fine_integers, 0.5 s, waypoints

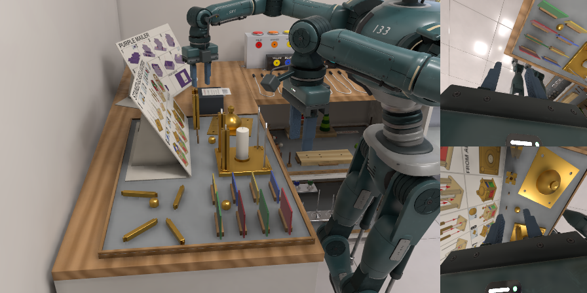R 555 -272 209, 0 0 -100, -91 -42 0, 38. L 381 324 284, 0 0 -100, 18 -98 0, 47. Base. Camera 613 1070 665, -8 -88 -46, -100 9 -1
55486,-27183,20940,-26479,16855,-7,3773,38128,32390,28380,-31262,-2885,-20,4682,0,0,0

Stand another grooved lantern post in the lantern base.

57457,-33136,17528,-22227,22180,-63,3773,38143,32377,28377,-31260,-2846,-22,4682,53,-84,-5
